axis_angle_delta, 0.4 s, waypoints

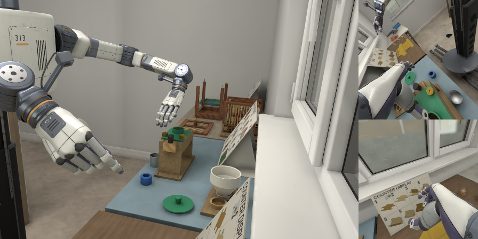R 567 -312 355, 50 50 -71, 71 -71 0, 40, tips 15 9 124, 15 85 125, 6 44 74, -10 40 66, -22 39 59. L 467 360 234, -5 0 -100, 12 99 -1, 96, tips 15 31 111, 21 -125 111, 4 -125 113, -13 -125 109, -29 -120 89. Base. Camera 818 -763 585, -25 93 -28, 96 27 5

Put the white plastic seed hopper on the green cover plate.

right position: 0.0 0.0 0.0; gripper: 4.0; thumb: 0.0 0.0 0.0; index: 0.0 0.0 0.0; middle: 0.0 0.0 0.0; ring: 0.0 0.0 0.0; little: 0.0 0.0 0.0
left position: 3.7 -2.0 0.0; rotation: -0.15 0.34 0.93 29.7; thumb: 0.0 0.1 0.0; index: 0.0 0.0 0.1; middle: 0.0 0.0 0.1; ring: 0.0 0.1 0.0; little: 0.0 0.0 0.0
base: 0.0 0.0 0.0
